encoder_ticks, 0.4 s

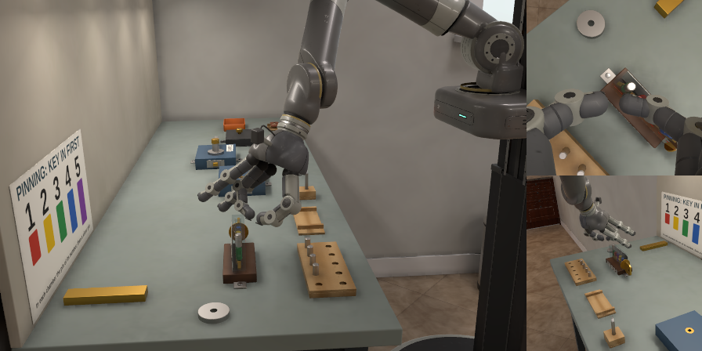R joints 13 56 50 104 90 -31 -22, 681 308 119, 46 30 -84, 62 -78 7, 10, tips 0 -18 158, 30 116 165, 0 15 160, -30 112 167. Torso joints 866. Base. Camera 791 1256 504, -13 -95 -30, -99 14 -3
2197,2684,2622,3229,3070,1693,1795,10,0,-18,158,30,116,165,0,15,160,-30,112,167,866,0,0,2048

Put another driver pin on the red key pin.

2170,2666,2641,3354,2927,1626,2046,12,0,-19,158,30,124,158,0,17,160,-30,124,157,864,0,0,2048
